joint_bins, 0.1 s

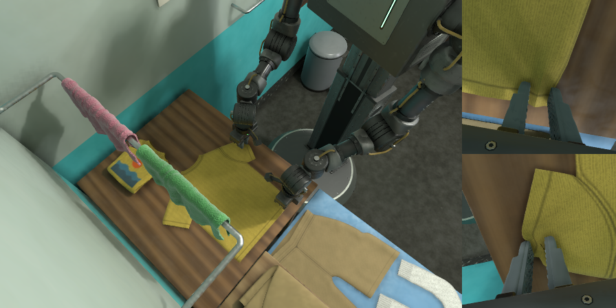R joints 7 0 -22 77 -24 -84 -57, 413 -105 774, 0 0 -100, 98 22 0, 15. L joints 5 -3 -13 80 16 -84 -80, 429 184 774, 1 -1 -100, -98 -21 0, 22. Torso joints 930. Base. Camera 792 385 1882, -25 -39 -89, -82 58 -2

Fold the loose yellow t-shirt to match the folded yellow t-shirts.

128 128 128 128 128 128 128 27 128 128 128 127 128 128 128 31 128 128 128 128
